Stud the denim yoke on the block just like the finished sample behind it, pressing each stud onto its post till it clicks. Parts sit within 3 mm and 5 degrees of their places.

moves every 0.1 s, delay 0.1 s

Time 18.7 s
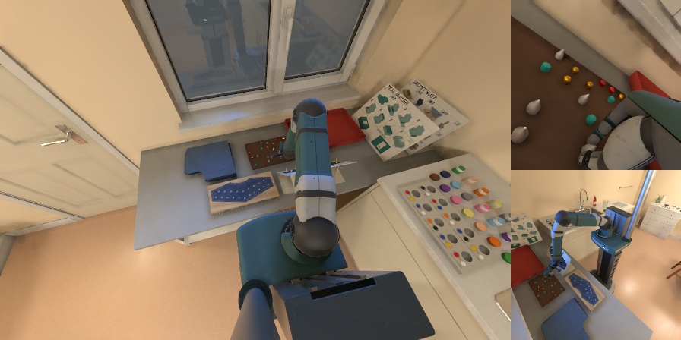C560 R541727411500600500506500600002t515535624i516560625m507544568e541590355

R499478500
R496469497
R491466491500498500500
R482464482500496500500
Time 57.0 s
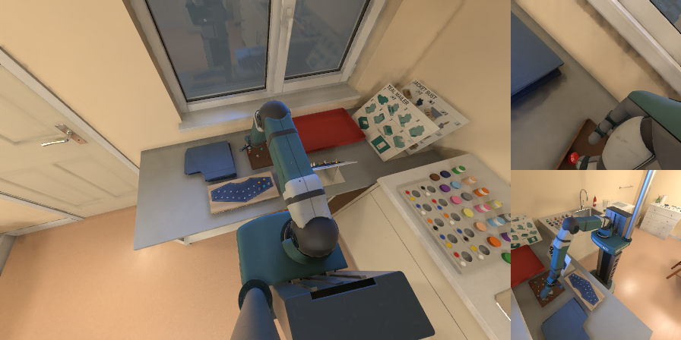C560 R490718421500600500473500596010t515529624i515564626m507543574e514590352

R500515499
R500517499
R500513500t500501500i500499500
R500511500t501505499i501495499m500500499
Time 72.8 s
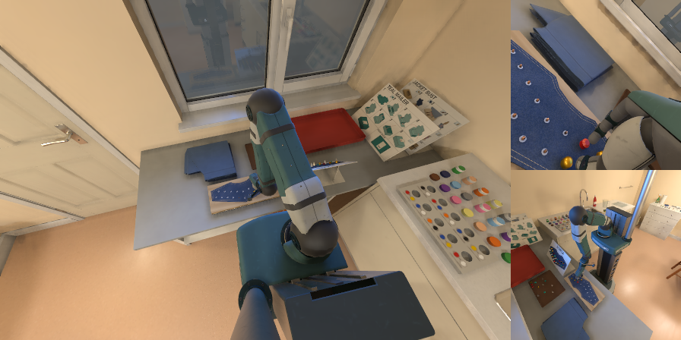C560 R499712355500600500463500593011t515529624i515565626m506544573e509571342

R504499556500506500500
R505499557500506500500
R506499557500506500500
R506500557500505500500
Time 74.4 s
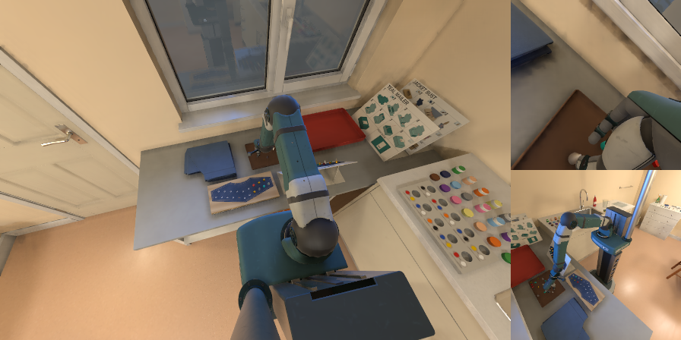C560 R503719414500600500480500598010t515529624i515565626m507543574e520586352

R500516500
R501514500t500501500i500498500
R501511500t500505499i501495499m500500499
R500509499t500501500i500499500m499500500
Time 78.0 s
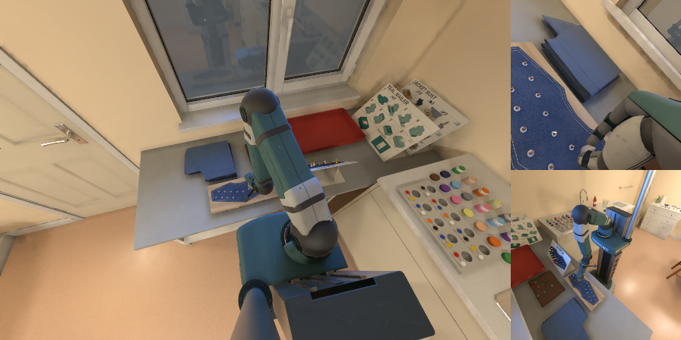C560 R492711347500600500453500588002t515534625i516559625m507543568e500573339

R497506491
hold
R499500499499500500500
hold
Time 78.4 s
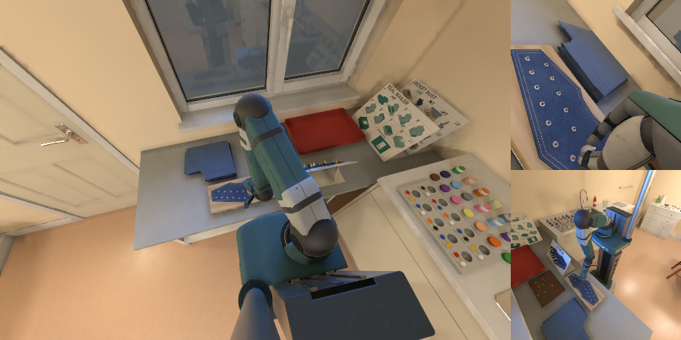C560 R491713343500600500450500587002t515534625i516559625m507543568e498575339

hold
hold
hold
R501509500
R501517500
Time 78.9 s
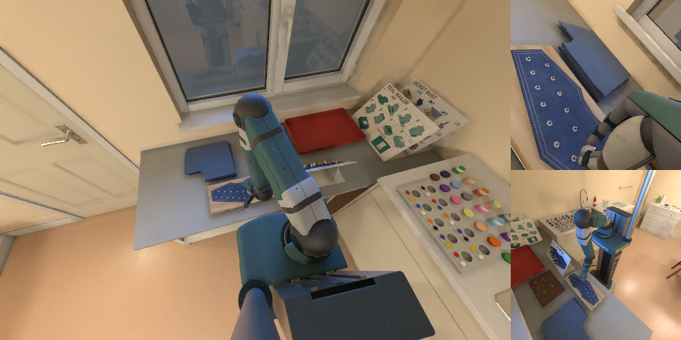C560 R491714343500600500450500587002t515534625i516559625m507543568e497577340

R500516501
R500510501
R501506499
R501505500
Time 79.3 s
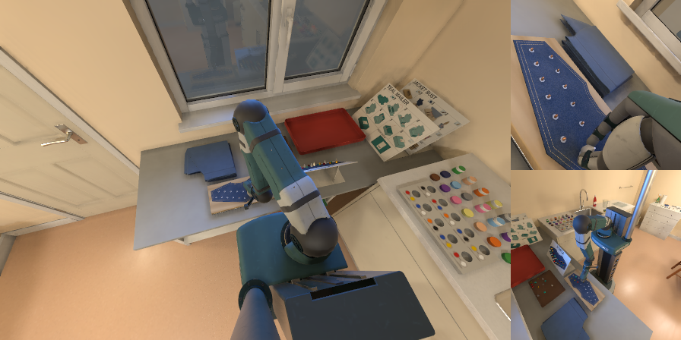C560 R491720343500600499450501587002t515534625i516558625m507543568e497582342

R500503500
R500501500
hold
hold
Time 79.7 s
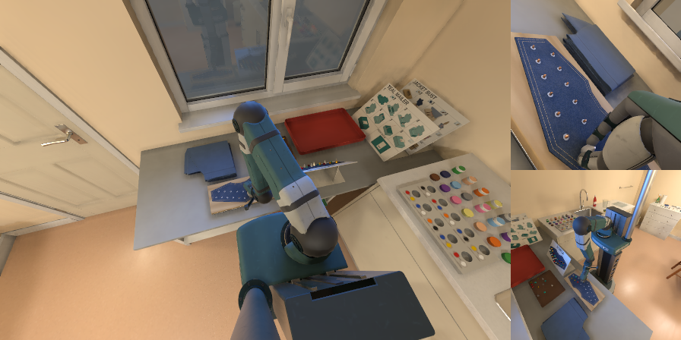C560 R491721343500600500450500587002t515534625i516559625m507543568e496583342

Rt501503499i500498499
Rt499500500i500499500
Rt500498500i500502500
Rt500496500i500504500
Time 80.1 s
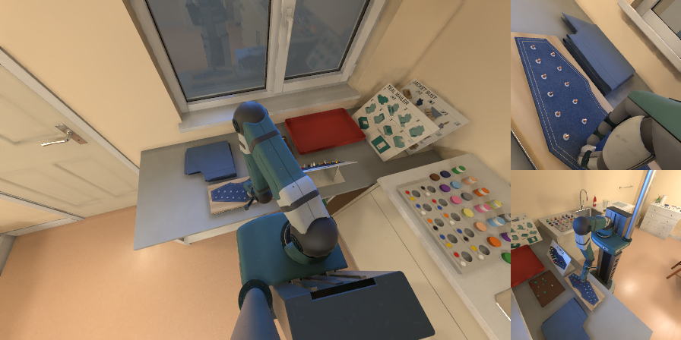C560 R491721343500600500450501587003t515534625i516559626m507543568e496583342

Rt500496500i499504500
Rt500496500
Rt500498500m500500502
Ri500501500m500499503
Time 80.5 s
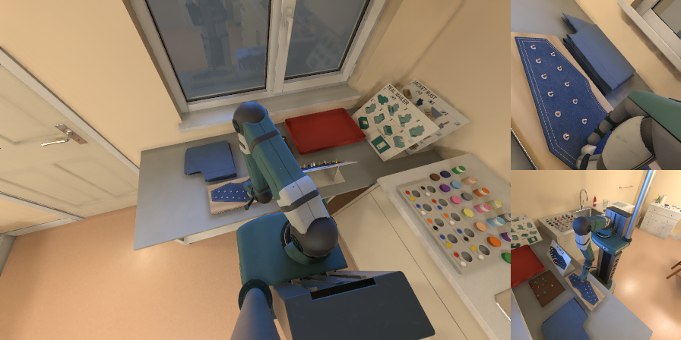C560 R491721343500600500450501587009t515529625i515563625m507543568e496583342

R500494500m500499503
R500483500m500500502
R501478506500502500500m500500502
R504479517500504500500
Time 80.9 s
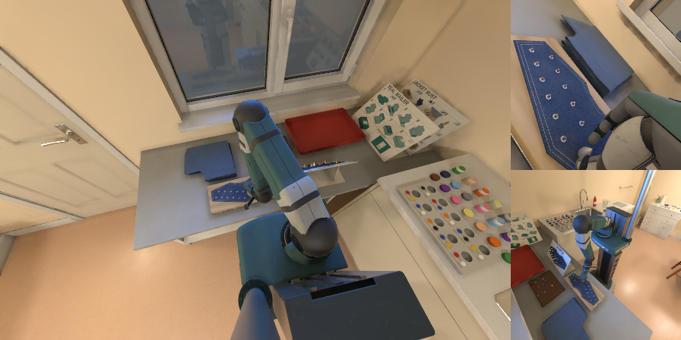C560 R491716343500600500451500587010t515529625i515564625m507543572e498577340

R507485531500507500500m500501502
R510492544500509500500
R513498552500510500500
R514499555500509500500
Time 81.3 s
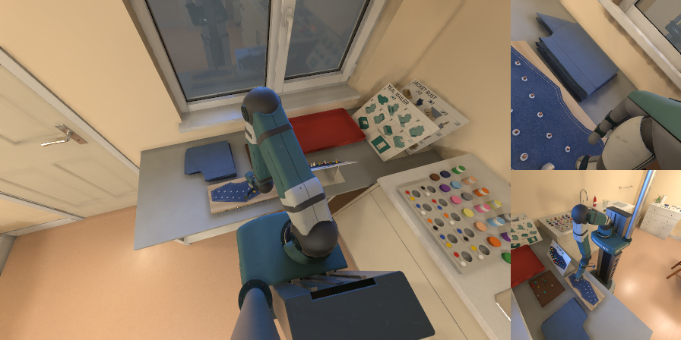C560 R494711358500600499460500592010t515529625i515564625m507543574e507570341

R514500555501508500500
R514500555501507500500
R514500554500507500500
R514499554500507500500
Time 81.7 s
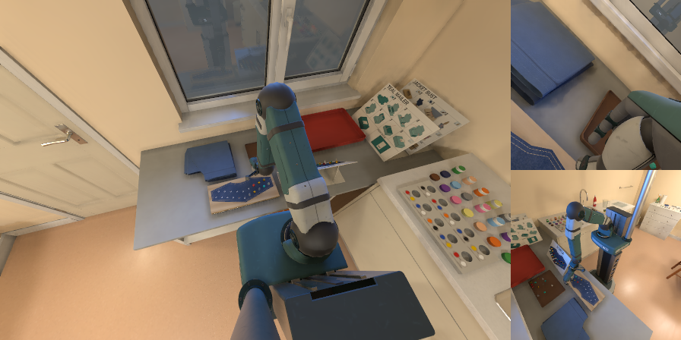C560 R500711381500600500471500596010t515529625i515564625m507544574e515571345

R514499554501506500500
R514499554501505500500
R514500554500505500500
R514501554500505500500
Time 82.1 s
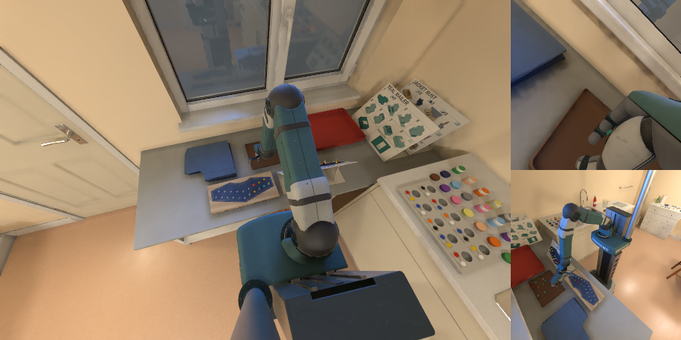C560 R505711404500600500480500598010t515529625i515564625m507544574e521576348

R513505552501504500500
R512511548501503500500
R510515537501502500500
R506516522501501500500
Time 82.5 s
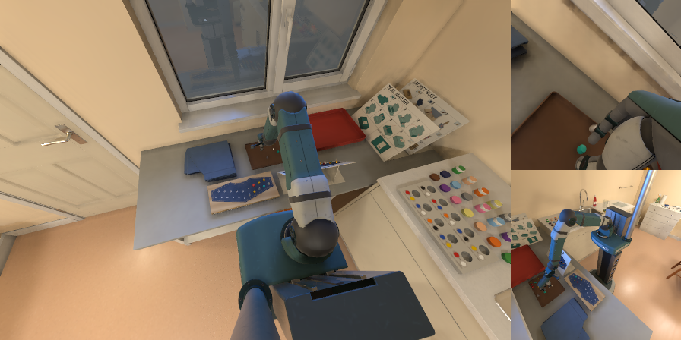C560 R510714425500600499486501599010t515529625i515564625m507544574e525587353

R503513509
hold
hold
hold
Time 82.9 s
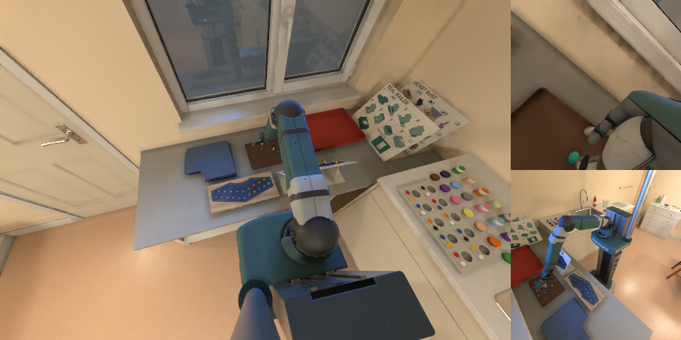C560 R511719429500600500486500599010t515529625i515564625m507544574e525591354

R500500500
R500504500
R500511500
R500516500
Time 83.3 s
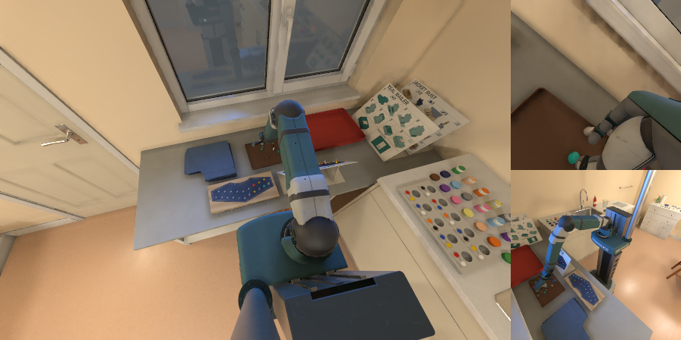C560 R511720429500600500486500599010t515529625i515564625m507544574e525593355

R500516500
R500512500t500504499i500497499
R500510499t500506499i500495499m500500497
R500507500t500503499i500498499m499500500
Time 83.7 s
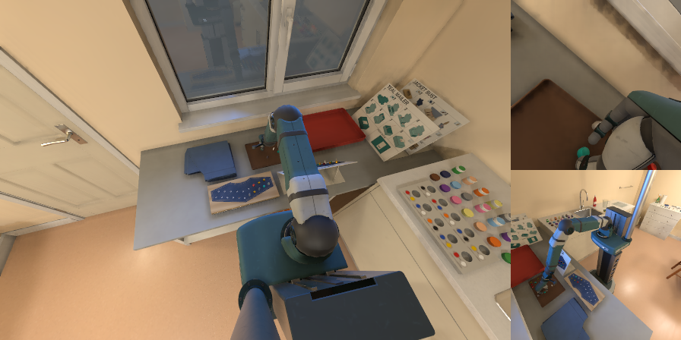C560 R511726429500600500486500599008t515530624i515563625m507544574e525598356

Rt500503499i500497499m500500498
Rt500498501i500502501m500500502
Rt500502501i500499501
Rt500503501
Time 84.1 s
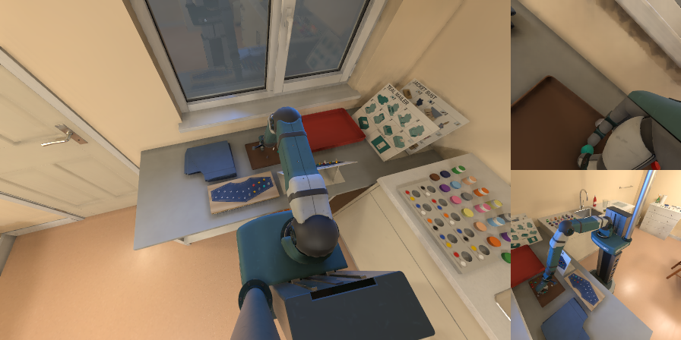C560 R511727429500600500486500599005t515532624i516561625m507543573e525599356

Rt500505500i500496500
Rt500506499i500495500
Rt500504499i500498500
Rt501506498i501496498m500500498
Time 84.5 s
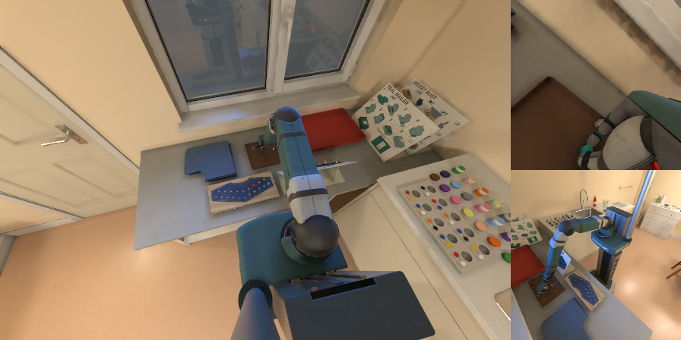C560 R511727429500600500486500599003t515534625i516559626m507544574e525598356

Rm500500497
Rt501508498i501495498m500500497
Rm500500497
hold
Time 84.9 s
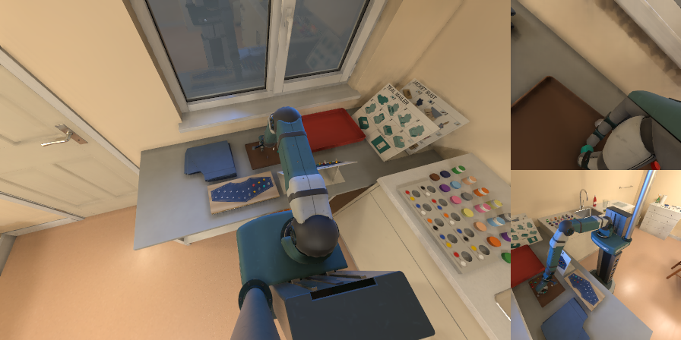C560 R511727429500600500486500599002t515534625i516559625m507544571e525598356

Rm500500497
R500500500
R500491500
R500479499
R498471492
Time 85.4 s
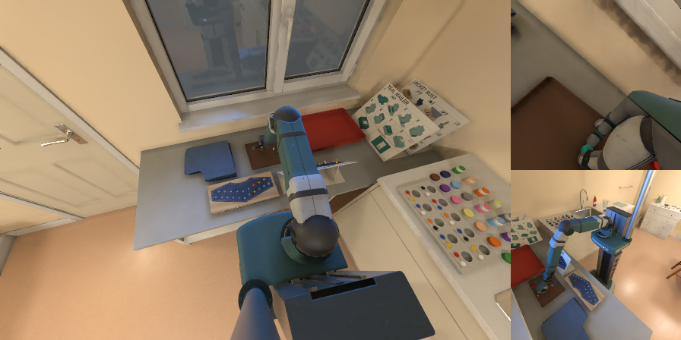C560 R511724428500600500486500599002t515535625i516559625m507544568e525595355

R495469482500499500500
R491475467500497500500
R487481454499496500500
R485490447499495500500
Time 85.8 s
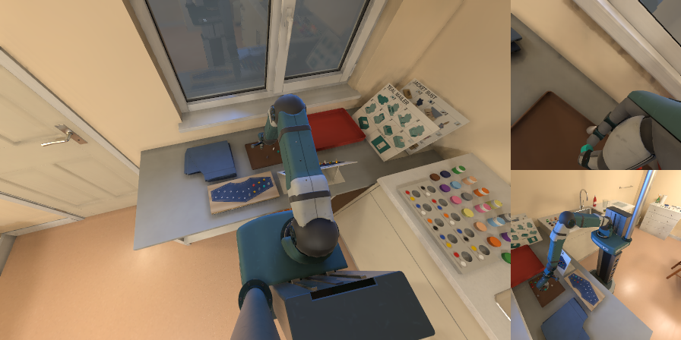C560 R508713418500600501483499599002t515535625i516559625m507544568e523580350

R484497445499495500500
R483501444499494500500
R483501445499494500500
R484500445500493500500
